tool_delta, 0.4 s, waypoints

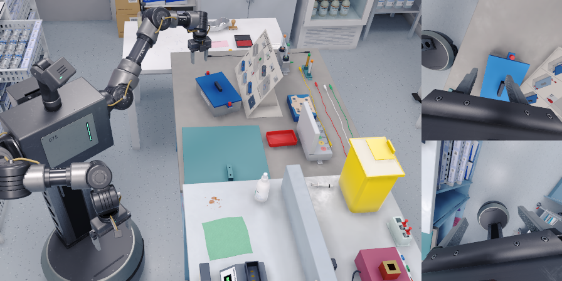R -279 1279 781, 0 100 0, -74 0 -68, 110. L -11 1327 1860, 0 100 -1, 91 0 41, 60. Base. Camera 1532, 3 72 69, 100 -4 0

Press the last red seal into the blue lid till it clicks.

done
